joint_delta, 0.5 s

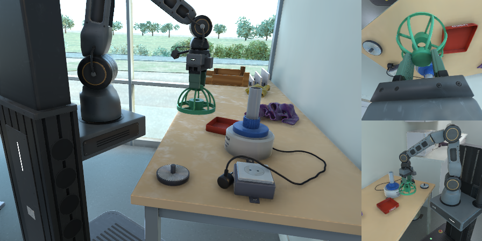R joints 51 1 123 -1 56 28, 273 -265 209, -1 -1 -100, 98 20 -1, 41. Torso joints 478. Base. Camera -480 -734 382, 77 55 -33, 59 -81 4

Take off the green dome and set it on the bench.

R494604582504315671490 B500500500
